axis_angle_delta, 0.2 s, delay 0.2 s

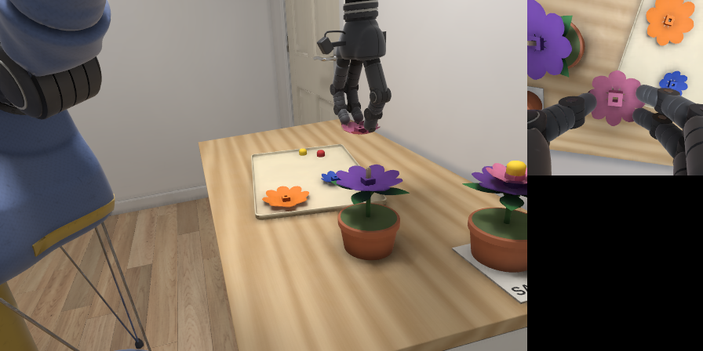R 452 -618 205, -2 0 -100, 59 81 -1, 44, tips 0 -33 176, 15 33 178, -15 33 178. Camera -221 -896 400, 72 57 -39, 58 -80 -11

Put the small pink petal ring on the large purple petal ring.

position: -6.3 -6.6 0.0; rotation: -0.19 0.11 -0.98 4.3; gripper: 2.9; thumb: 0.0 0.6 -0.2; index: 0.0 -0.3 -0.1; middle: 0.0 -0.5 -0.1
